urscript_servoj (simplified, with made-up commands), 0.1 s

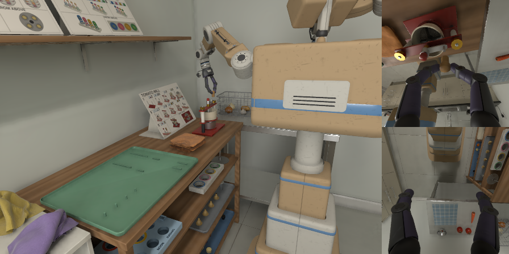R joints 141 -10 -100 90 -68 49 106, 283 14 330, 0 0 -100, 0 100 0, 126, tips 0 -74 146, 0 74 147. L joints -40 138 -16 66 -23 74 -71, 357 569 238, -6 -30 -95, 98 -19 0, 17, tips 0 16 145, 0 -17 146. Torso joints 543. Base. Camera -996 -9 518, 83 46 -33, 47 -88 -5
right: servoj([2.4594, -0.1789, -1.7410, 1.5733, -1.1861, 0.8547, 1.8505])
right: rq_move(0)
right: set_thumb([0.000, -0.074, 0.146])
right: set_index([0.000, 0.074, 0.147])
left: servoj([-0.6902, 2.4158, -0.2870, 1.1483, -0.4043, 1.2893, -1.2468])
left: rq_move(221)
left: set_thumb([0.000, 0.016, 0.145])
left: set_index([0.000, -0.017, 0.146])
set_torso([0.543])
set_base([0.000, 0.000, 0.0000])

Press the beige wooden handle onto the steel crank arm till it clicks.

right: servoj([2.4594, -0.1797, -1.7414, 1.5725, -1.1860, 0.8550, 1.8503])
left: servoj([-0.6885, 2.4149, -0.2891, 1.1482, -0.4039, 1.2888, -1.2481])
left: rq_move(252)
left: set_thumb([0.000, -0.004, 0.136])
left: set_index([0.000, 0.013, 0.131])
